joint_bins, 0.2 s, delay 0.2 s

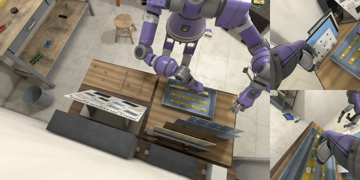R joints 63 9 -63 96 56 -69 -22, 385 156 908, 5 4 -100, 0 100 4, 1, tips 18 37 106, 18 60 108, 7 44 65, -10 42 58. L joints 19 51 17 117 61 -71 -9, 462 360 1015, 20 0 -98, -92 34 -19, 30, tips 15 -25 124, 23 -70 126, 7 -70 125, -10 -40 67. Torso joints 483. Camera 836 -28 1853, -34 -18 -92, -31 95 -7

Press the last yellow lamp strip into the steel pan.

128 127 127 127 127 128 129 0 127 127 128 127 129 128 128 128 128 128 128 128 128 128 128 128 128 128 128 79 128 128 128 128 128 128 128 128 128 128 128 128 128
